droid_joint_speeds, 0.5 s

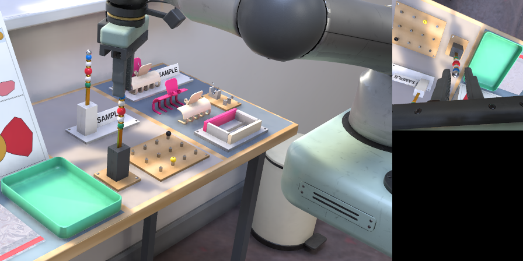R joints -90 75 -90 111 -104 -85 133, 429 272 197, 0 0 -100, -44 90 0, 22. Torso joints 546. Camera -262 952 647, 53 -70 -48, -75 -65 11

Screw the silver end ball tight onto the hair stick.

[0.01, -0.20, 0.16, 0.00, -0.14, 0.20, -1.94, 0.80, 0.000]
